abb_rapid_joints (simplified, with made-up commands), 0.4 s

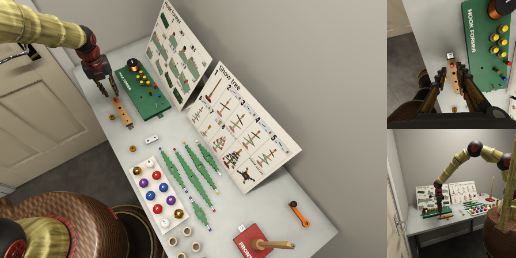R joints -41 21 35 81 0 42 151, 491 395 97, 0 0 -100, 94 -34 0, 28. Torso joints 244. Base. Camera 350 -272 877, 32 33 -89, 73 -69 1
MoveAbsJ [-40.6,21.2,34.9,81.1,-0.4,42.5,150.7], v10, fine, tool0;
g_MoveTo 28.0;
Set_torso [243.6];
Set_base [0.0,0.0,0.0];

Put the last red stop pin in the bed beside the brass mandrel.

MoveAbsJ [-40.5,21.6,35.0,80.9,-0.1,42.3,150.4], v10, fine, tool0;
Set_base [-0.1,-0.1,0.0];
